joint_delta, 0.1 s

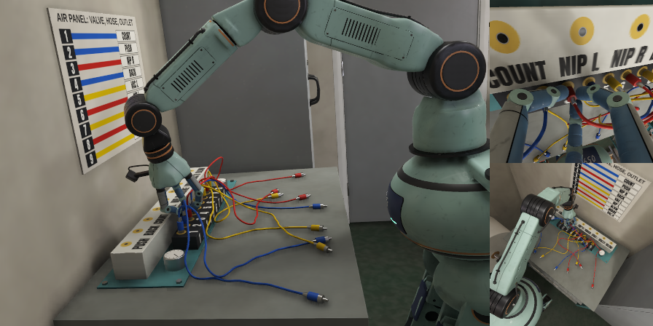R joints -14 55 69 -17 66 144, 577 78 913, -15 -29 -95, -50 -81 32, 13, tips 0 -13 143, 10 10 145, -10 13 145. Torso joints 322. Base. Camera 253 1000 1271, 18 -95 -26, -98 -16 -11

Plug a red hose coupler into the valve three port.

R497491490503519497496t500500499i499499499m503496498
